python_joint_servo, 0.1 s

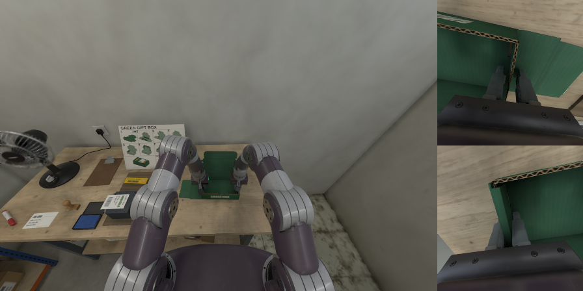R joints -11 52 22 78 0 27 11, 497 -108 17, 0 0 -100, 1 100 0, 13. L joints -11 57 5 98 -1 12 12, 499 107 28, 13 -2 -99, 0 100 -2, 26. Torso joints 838. Base. Camera 27 1 818, 72 1 -69, 1 -100 0
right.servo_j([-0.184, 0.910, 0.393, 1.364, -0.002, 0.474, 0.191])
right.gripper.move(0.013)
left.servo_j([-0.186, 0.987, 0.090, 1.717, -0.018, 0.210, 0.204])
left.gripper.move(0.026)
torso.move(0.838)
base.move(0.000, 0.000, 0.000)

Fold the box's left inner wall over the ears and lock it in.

right.servo_j([-0.185, 0.912, 0.392, 1.362, -0.006, 0.477, 0.197])
right.gripper.move(0.004)
left.servo_j([-0.145, 0.897, 0.090, 1.764, 0.255, 0.264, -0.097])
left.gripper.move(0.023)
